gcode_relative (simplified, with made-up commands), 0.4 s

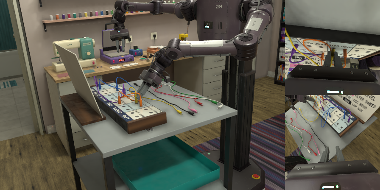R 452 -429 209, 32 45 -83, 70 -70 -12, 22. L 653 -1 76, 68 -13 -73, 16 99 -2, 9. Base. Camera 1323 942 491, -56 -76 -33, -79 61 -6

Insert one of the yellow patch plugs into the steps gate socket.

T2 G91 G1 X0.3 Y0.2 Z-0.2 A-1.2 B1.3 C0.0 S0.2
